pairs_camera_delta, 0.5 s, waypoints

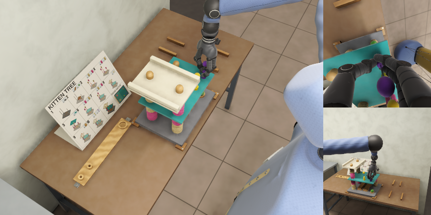R 207 -182 1661, -3 69 72, 62 58 -53, 0, tips 0 -11 174, 15 0 173, -15 15 179. Base. Camera 1501, -1 -56 -83

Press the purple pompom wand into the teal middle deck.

position x=+1 y=-1 z=-1 rotation rx=+0.7 ry=+0.2 rz=-0.2 grip=+51 thumb thumb_x=+0 thumb_y=-27 thumb_z=+2 index index_x=+0 index_y=+38 index_z=+5 middle middle_x=+0 middle_y=+19 middle_z=-1 | base forward=+0 left=+0 turn_left=+0.0
